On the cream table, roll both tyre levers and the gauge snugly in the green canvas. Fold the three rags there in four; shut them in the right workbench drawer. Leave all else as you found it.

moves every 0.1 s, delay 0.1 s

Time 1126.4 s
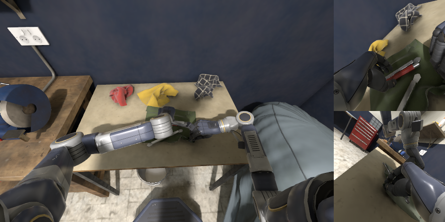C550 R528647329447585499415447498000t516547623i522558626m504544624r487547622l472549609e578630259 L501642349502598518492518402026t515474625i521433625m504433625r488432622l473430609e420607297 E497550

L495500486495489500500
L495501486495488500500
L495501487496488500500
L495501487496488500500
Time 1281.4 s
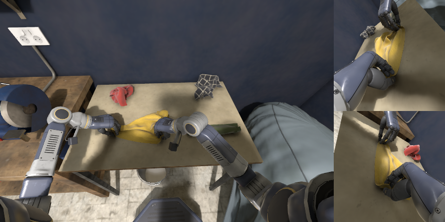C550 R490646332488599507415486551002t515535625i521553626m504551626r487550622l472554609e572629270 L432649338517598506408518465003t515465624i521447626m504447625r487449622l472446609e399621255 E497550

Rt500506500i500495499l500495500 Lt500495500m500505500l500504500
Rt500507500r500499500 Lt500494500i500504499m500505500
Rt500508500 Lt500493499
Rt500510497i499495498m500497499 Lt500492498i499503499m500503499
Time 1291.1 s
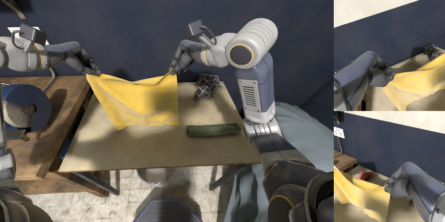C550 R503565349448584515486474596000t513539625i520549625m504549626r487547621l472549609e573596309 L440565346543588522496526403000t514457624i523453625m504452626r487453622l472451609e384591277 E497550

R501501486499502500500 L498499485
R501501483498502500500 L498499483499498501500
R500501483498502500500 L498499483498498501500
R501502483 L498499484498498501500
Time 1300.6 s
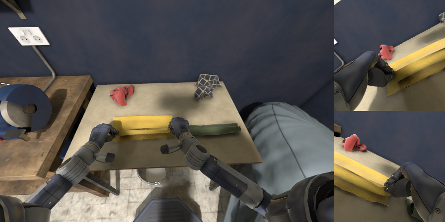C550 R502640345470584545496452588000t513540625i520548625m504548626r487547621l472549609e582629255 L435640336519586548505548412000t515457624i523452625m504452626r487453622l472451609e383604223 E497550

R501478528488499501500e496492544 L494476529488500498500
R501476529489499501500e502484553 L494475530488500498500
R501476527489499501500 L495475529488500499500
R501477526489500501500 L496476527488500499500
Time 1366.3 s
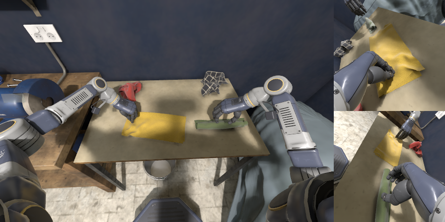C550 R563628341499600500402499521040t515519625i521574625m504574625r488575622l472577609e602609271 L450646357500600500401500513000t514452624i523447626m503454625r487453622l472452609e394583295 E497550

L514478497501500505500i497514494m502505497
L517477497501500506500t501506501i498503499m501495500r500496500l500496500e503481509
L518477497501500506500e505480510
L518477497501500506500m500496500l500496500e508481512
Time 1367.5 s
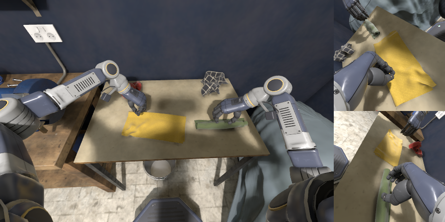C550 R563628341499600500402499521040t515519625i521574625m504574625r488575622l472577609e601609271 L461630356486599502402486513000t514458624i522449626m504451625r487449622l472447609e397571300 E497550

Lt500498499
Lm500500501
Li500499500
Lt501497499m500501500
Lt501498499
Li500498500
Lt501497499
Lt501496499i500497501
L496504500500500498500t501501500i501494502m500496501r500496500l499496501
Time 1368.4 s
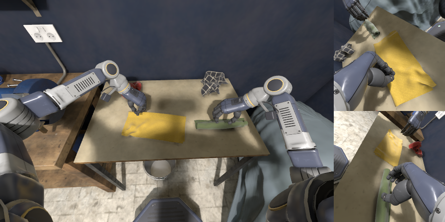C550 R563628341499600500402499521040t515519625i521574625m504574625r488575622l472577609e601609271 L461630356486599502402486513000t514459624i521450625m504451625r487449622l472447609e397571300 E497550

L491511501500500495500t500514501i502483503m499485502r500485501l498486502
L487515501499499493500t500526500i501476501m499476500r500474500l499478501
L486516501499499493500t500525500i500476500m500475500r501479500l500480500
L487516501500500493500i499483498m501484499r501489499
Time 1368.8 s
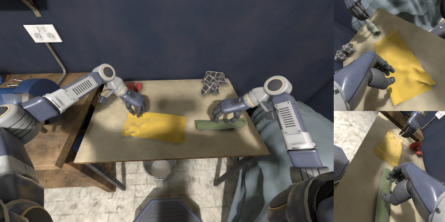C550 R563628341499600500402499521040t515519625i521574625m504574625r488575622l472577609e601609271 L457635357494600501401493512028t514476625i523433629m503433626r487430622l471430611e395577297 E497550

L487515501500500493500i499491498r500494499l502491498
L491514500499500495500
L496513499t501500500m500499500
L499512499i499501499l500499500e503503501
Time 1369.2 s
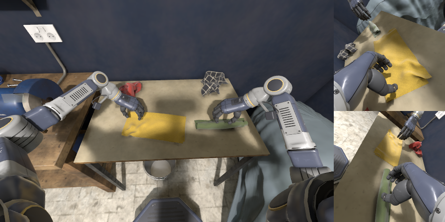C550 R563628341499600500402499521040t515519625i521574625m504574625r488575622l472577609e602609271 L453642357502600499401502512051t514486624i522420626m504421626r487421621l473418609e395583295 E497550

L499513499
L499512499
L499512499
L499508499
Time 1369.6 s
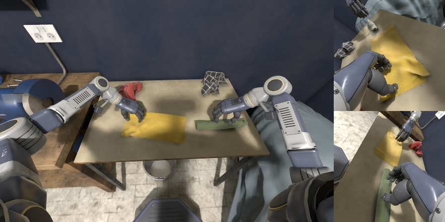C550 R563629341499600500402499521040t515519625i521574625m504574625r488575622l472577609e601609271 L453647357502600499401502512050t515486624i521421625m504421626r487421621l473418609e396585295 E497550

L500503499
hold
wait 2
L500500499
L500501499
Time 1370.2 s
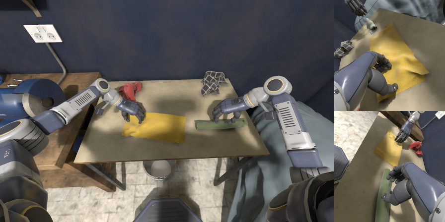C550 R563629341499600500402499521040t515519625i521574625m504574625r488575622l472577609e601609271 L453649357502600500401502512050t515486624i521421625m504421626r487421621l473418609e396586295 E497550

L500502499
hold
hold
L499502499
hold
Lt500499500
L500503499
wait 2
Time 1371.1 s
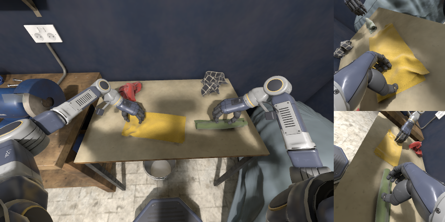C550 R563629341499600500402499521040t515519625i521574625m504574625r488575622l472577609e601609271 L453650358501600500401501512050t515486624i521421625m504421625r487421621l473418609e396586296 E497550

Lt500498500i500501500m500502499r500501500l500501500
Lt500495500i500505500m500505500r500505500l500505500
Lm500505500
L499502498i500505500m500505500r500505500l500504500
Lt500495500i500505500m500505500r500505500l500505500
Lt500495500i500505500m500505500r500505500
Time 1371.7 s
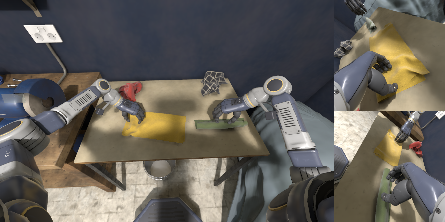C550 R563629341499600500402499521040t515519625i521574625m504574625r488575622l472577609e601609271 L453650358501600500401501512043t515484624i521427625m504427625r487426621l472423609e396586296 E497550

Lt501500500i500504500m500505500r500504500l500505500
Li500504500m500505500r500504500l500505500
Lt500501500i500504500m500505500r500504500l500505500
L500503499i500504500m500505500r500504500l500505500
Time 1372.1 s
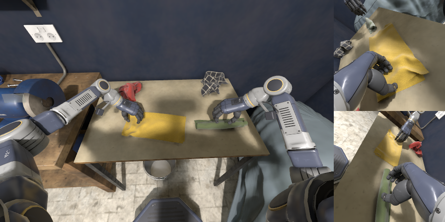C550 R563629341499600500402499521040t515519625i521574625m504574625r488575622l472577609e601609271 L453650358501600500401501512037t515485624i521433625m504434625r487432621l472431609e396586296 E497550

Li500505500m500505500r500504500l500505500
Li500505500m500505500r500504500l500505500
Li500505500m500505500r500504500l500505500
Li500505500m500506500r500504500l500505500
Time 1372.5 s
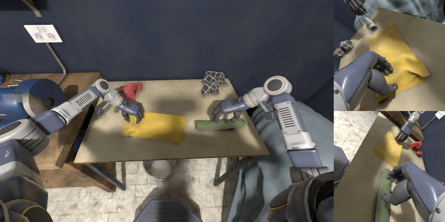C550 R563629341499600500402499521040t515519625i521574625m504574625r488575622l472577609e601609271 L453650358501600500401501512031t515485624i521439625m504439626r487437621l472437609e396586296 E497550

Lt500499500i500505500m500506500r500504500l500506500
Li500505500m500506500r500504500l500506500
Li500505500m500506499r500504500l500506500
Li500505500m500506499r500505500l500506500
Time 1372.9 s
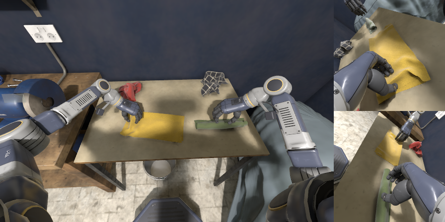C550 R563629341499600500402499521040t515519625i521574625m504574625r488575622l472577609e601609271 L453650358501600500401501512026t515485624i521444625m504445626r487442621l472443609e396586296 E497550

Li500505500m500506500r500505500l501506500
Li500505499m500505500r500505500l501505500
Li500505499m500504500r500505500
Lt500490499i500502499m500501499r500506500
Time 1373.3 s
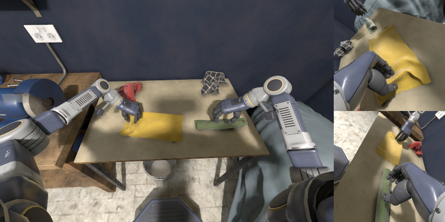C550 R563629341499600500402499521040t515519625i521574625m504574625r488575622l472577609e601609271 L453650358502600500401502512019t515485624i521451625m504452626r487448622l473450610e396586296 E497550

Lt501485499i500503499m500502499
Lt501482498i500505498m501503498
Lt501485498
L500502498t501489498i500505498m500504499
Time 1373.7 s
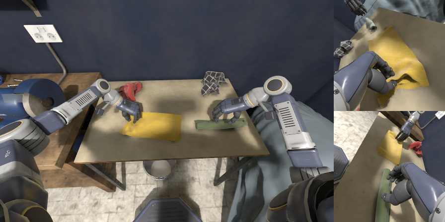C550 R563629341499600500402499521040t515519625i521574625m504574625r488575622l472577609e601609271 L453650358502600500401502512004t515473623i521454624m504454624r487453622l473451609e397586296 E497550

L500502498t501491498i499505498
hold
hold
L499503499m501502499
hold
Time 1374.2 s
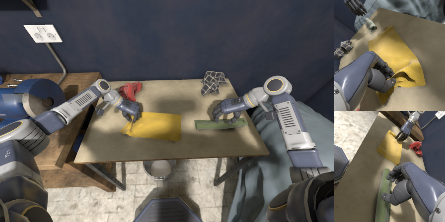C550 R563628341499600500402499521040t515519625i521574625m504574625r488575622l472577609e601609271 L453650358502600500401502512002t515471623i520455624m504455625r487453622l473451609e396586296 E497550

hold
hold
L499503498
hold
hold
L499503498500500500500
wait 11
L500496499t501489498i500506498
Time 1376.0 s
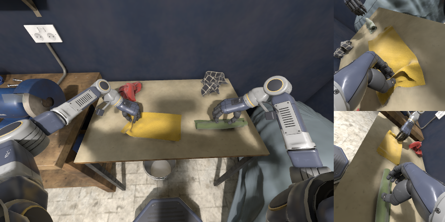C550 R563629341499600500402499521040t515519625i521574625m504574625r488575622l472577609e601609271 L453650358502600500401502512002t515471623i520455624m504455625r487453622l473451609e396586295 E497550

L500492499t502482495i499509496m500504498
L501489499t502481494i499510495m500505497
L502487498t502480494
L507483498500500503500
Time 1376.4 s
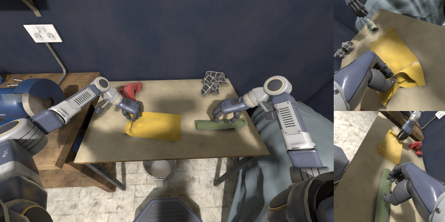C550 R563628341499600500402499521040t515519625i521574625m504574625r488575622l472577609e601609271 L454645357501600500401501512000t514470624i518456623m503454625r487453621l473451609e396585295 E497550

L511479498500499506500
L514477498501498507500e502479509
L514477498501498507500
L513476498501499506500
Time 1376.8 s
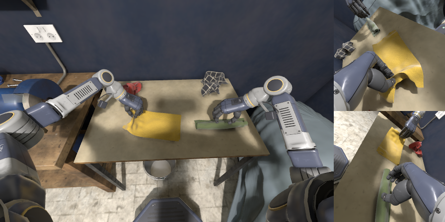C550 R563629341499600500402499521040t515519625i521574625m504574625r488575622l472577609e601609271 L459635357491600501401491510000t514470624i518456623m503454625r487453621l473451609e396577298 E497550

L512478498501499506500
L508487498
L502495499
hold
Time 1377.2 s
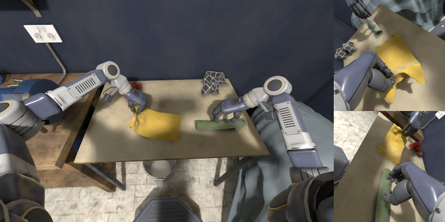C550 R563629341499600500402499521040t515519625i521574625m504574625r488575622l472577609e601609271 L462630357486599501401486509000t514470624i518456623m503454625r487453621l473451609e397572300 E497550

L499500499500500500500
L500500499
hold
hold
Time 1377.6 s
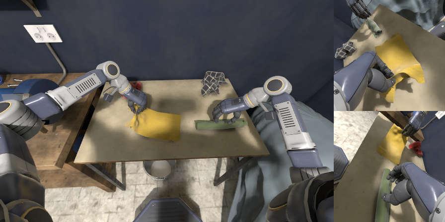C550 R563629341499600500402499521040t515519625i521574625m504574625r488575622l472577609e601609271 L462630357486599501401486509000t514470624i518456623m503454625r487453621l473451609e398572301 E497550

hold
hold
hold
L505487498500498499500
L512475497500497499500e501488502
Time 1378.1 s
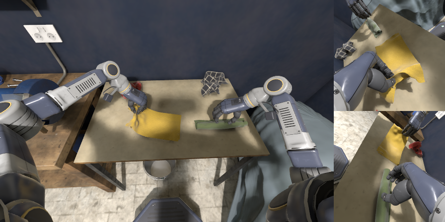C550 R563629341499600500402499521040t515519625i521574625m504574625r488575622l472577609e601609271 L464627357487599501401487507000t514470624i518456623m503454625r487453621l473451609e398572301 E497550

L514471496500497499500e502485503
L515472496500497498500e503485504
L514472496500496498500
L514471496500496498500
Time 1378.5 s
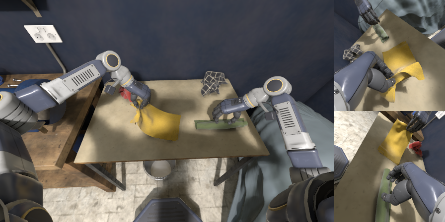C550 R563628341499600500402499521040t515519625i521574625m504574625r488575622l472577609e601609271 L470614355489599500401489502000t514470624i518456623m503454625r487453621l473451609e398565302 E497550

L513471496500496498500
L513472496500496498500
L508473495500495498500e500486500
L502473494500493497500e495486496
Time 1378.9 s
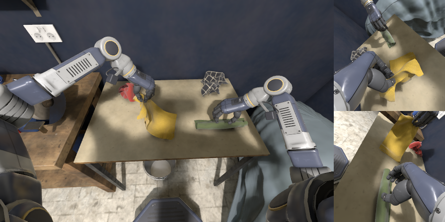C550 R563629341499600500402499521040t515519625i521574625m504574625r488575622l472577609e601609271 L475604354492600500400492496000t514470624i518456623m503454625r487453621l473451609e399560302 E497550

L499474493500492497500e492488493
L498475493500492497500e493489493
L499474494500492497500e494487493
L500474494500492497500
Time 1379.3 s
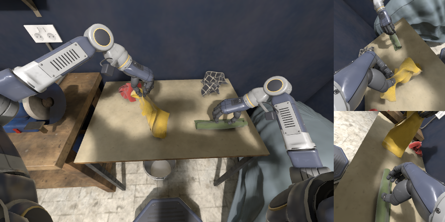C550 R563628341499600500402499521040t515519625i521574625m504574625r488575622l472577609e601609271 L475591351497600499402497483000t514470624i518456623m503454625r487453621l473451609e395553299 E497550

L500473493501492497500
L498476492501492497500
L491485492500491498500
L484494492500489500500
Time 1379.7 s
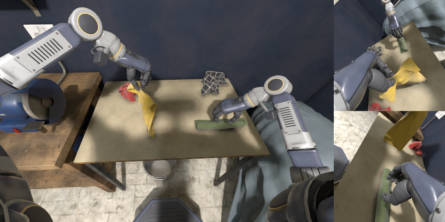C550 R563628341499600500402499521040t515519625i521574625m504574625r488575622l472577609e601609271 L474583349500600500404500471000t514470624i518456623m503454625r487453621l473451609e391549294 E497550

L480498492500488500500
L480499491500487500500
L480499491500487500500e485504483
L481499491500488500500e487505484
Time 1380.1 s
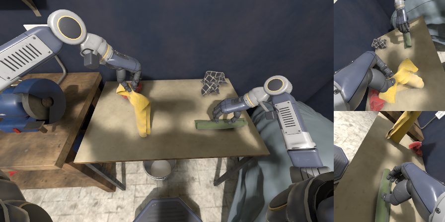C550 R563629341499600500402499521040t515519625i521574625m504574625r488575622l472577609e601609271 L464583345500600500413500451000t514470624i518456623m503454625r487453621l473451609e384549286 E497550

L481499491500488500500e488506484
L481499491500488500500e489509485
L480498492500488500500e489507484
L480499492499488500500e490499482
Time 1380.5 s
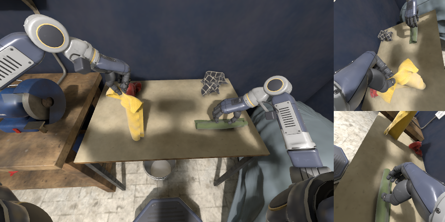C550 R563629341499600500402499521040t515519625i521574625m504574625r488575622l472577609e601609271 L456582342500600500423500436000t514470624i518456623m503454625r487453621l473451609e378552278 E497550

L481499491500488501500
L481499491500487501500
L481498491500487500500e492504483
L481498491500488500500e493510486
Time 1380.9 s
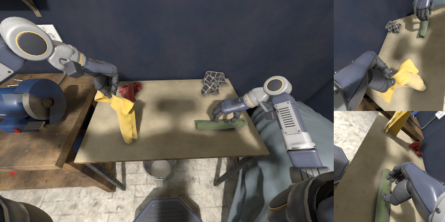C550 R563629341499600500402499521040t515519625i521574625m504574625r488575622l472577609e601609271 L448582339500600500435500424000t514470624i518456623m503454625r487453621l473451609e374551270 E497550

L481499492500488500500
L481500492500487500500
L482499491500487500500
L482499491500487501500
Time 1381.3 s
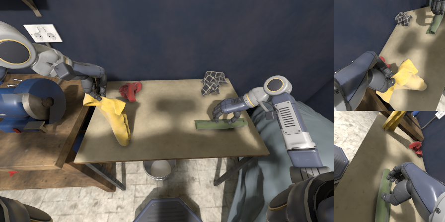C550 R563628341499600500402499521040t515519625i521574625m504574625r488575622l472577609e602609271 L440582336501600500451500413000t514470624i518456623m503454625r487453621l473451609e371552262 E497550

L482500491499487501500
L482500492500487500500
L482499492500487500500
L482499491500487500500e498493481
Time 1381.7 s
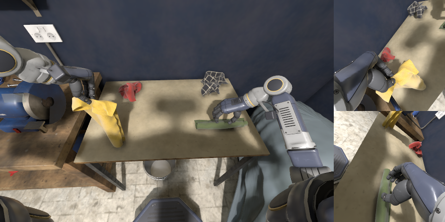C550 R563628341499600500402499521040t515519625i521574625m504574625r488575622l472577609e602609271 L432582333500600500469500405000t514470624i518456623m503454625r487453621l473451609e370550254 E497550

L483499491500488500500e499492482
L483500491500488500500
L482500492500487500500
L482499492500487501500
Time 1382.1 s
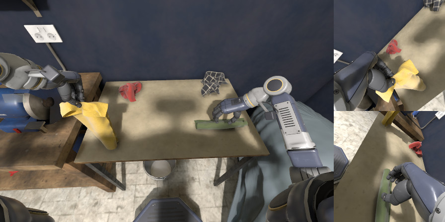C550 R563629341499600500402499521040t515519625i521574625m504574625r488575622l472577609e601609271 L424582330501600500488500401000t514470624i518456623m503454625r487453621l473451609e369548246 E497550

L482499491500487501500
L483500492500488500500
L490500495500492500500
hold
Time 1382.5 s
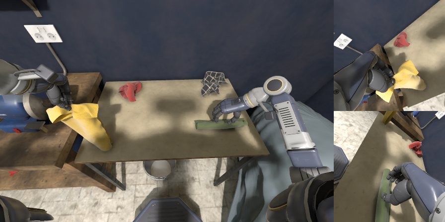C550 R563629341499600500402499521040t515519625i521574625m504574625r488575622l472577609e602609272 L417582327500600500505500400000t514470624i518456623m503454625r487453621l473451609e370547240 E497550

L500499499
hold
hold
hold
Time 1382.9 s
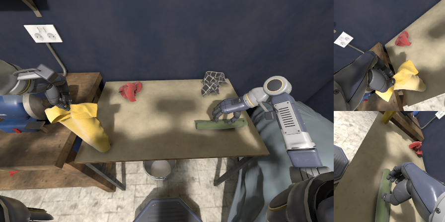C550 R563629341499600500402499521040t515519625i521574625m504574625r488575622l472577609e601609271 L417582327500600500505500400000t514470624i518456623m503454625r487453621l473451609e370547240 E497550

hold
hold
hold
hold
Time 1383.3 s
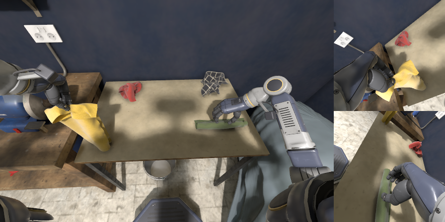C550 R563629341499600500402499521040t515519625i521574625m504574625r488575622l472577609e602609271 L417582327500600500505500400000t514470624i518456623m503454625r487453621l473451609e370547240 E497550

hold
L501500499
hold
hold
hold
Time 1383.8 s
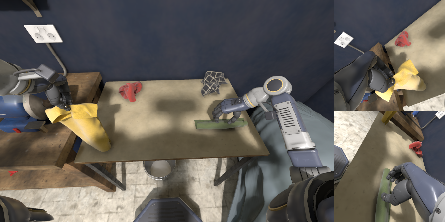C550 R563629341499600500402499521040t515519625i521574625m504574625r488575622l472577609e602609271 L418582327500600500505500400000t514470624i518456623m503454625r487453621l473451609e370547240 E497550

hold
hold
hold
hold
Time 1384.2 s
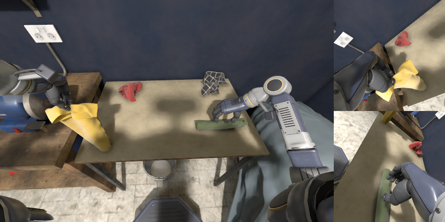C550 R563629341499600500402499521040t515519625i521574625m504574625r488575622l472577609e602609271 L418582327500600500505500400000t514470624i518456623m503454625r487453621l473451609e370547240 E497550

hold
hold
hold
hold
L500505505e500499505
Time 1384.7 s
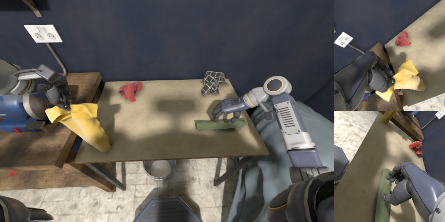C550 R563629341499600500402499521040t515519625i521574625m504574625r488575622l472577609e602609271 L418582327500600500505500400000t514470624i518456623m503454625r487453621l473451609e370547240 E497550

L499510513e499502511
L499512516e499503514
L499513516e499504514
L499515515e500504514
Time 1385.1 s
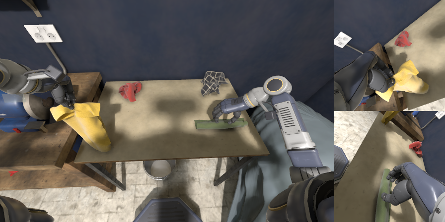C550 R563629341499600500402499521040t515519625i521574625m504574625r488575622l472577609e602609271 L417587333500600500505500400000t514470624i518456623m503454625r487453621l473451609e370548246 E497550

L499517515
L499518516
L499519516
L499518516
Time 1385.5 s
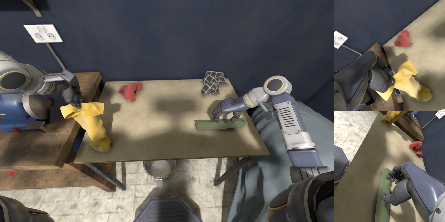C550 R563628341499600500402499521040t515519625i521574625m504574625r488575622l472577609e602609271 L417594340500600500505500400000t514470624i518456623m503454625r487453621l473451609e370551252 E497550

L500518515
L500518515
L499518516e501508513
L499518517e503508516
